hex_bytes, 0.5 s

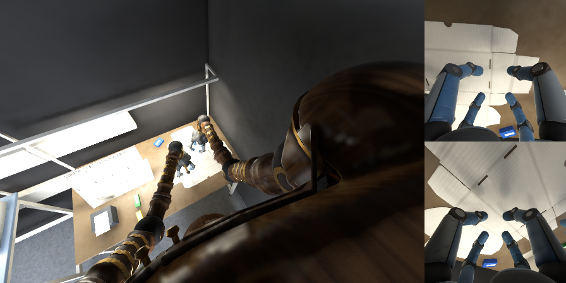R -112 1046 590, -20 97 -13, -81 -24 -54, 53, tips 0 -37 179, 36 0 179, 0 36 179, -36 0 179. L -202 1032 421, 0 100 0, -20 0 -98, 79, tips 0 50 179, 49 0 179, 0 -49 179, -50 0 179. Base. Head -34 58. Camera 1122, 0 85 52, 100 0 0

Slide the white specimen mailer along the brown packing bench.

8018007FF800800800BA08008008008008008008008008008008008008018007FF80080080097D80080080080080080080080080080080080091D4CA734800800
